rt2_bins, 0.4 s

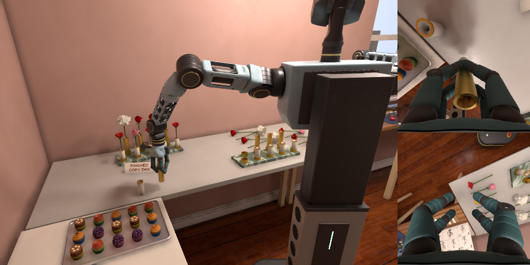R 501 -387 1136, 0 0 -100, 0 100 0, 32, tips 19 -24 131, 19 24 131, -19 24 131, -19 -24 131. L 117 656 899, 0 0 -100, 97 -26 0, 0, tips 20 3 130, 19 -3 130, -19 -3 130, -19 3 130. Base. Camera -831 439 1442, 93 4 -35, 3 -100 -3

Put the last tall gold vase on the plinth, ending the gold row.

0 128 128 128 128 128 128 182 128 128 128 128 128 128 128 128 128 128 128 128 176 73 137 129 129 127 255 128 128 128 128 128 128 128 128 128 128 127 127 128 128 128
